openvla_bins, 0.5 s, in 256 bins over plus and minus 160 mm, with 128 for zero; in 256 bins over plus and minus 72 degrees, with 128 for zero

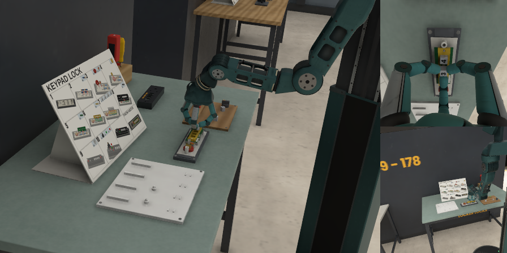R 20 3 1718, -9 91 41, 74 33 -58, 14, tips 0 -16 136, 13 8 136, -13 8 136. Base. Camera 744, 9 -91 -40

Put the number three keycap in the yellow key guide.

128 131 130 128 130 129 1 128 128 128 128 128 128 128 128 128 128 128 128
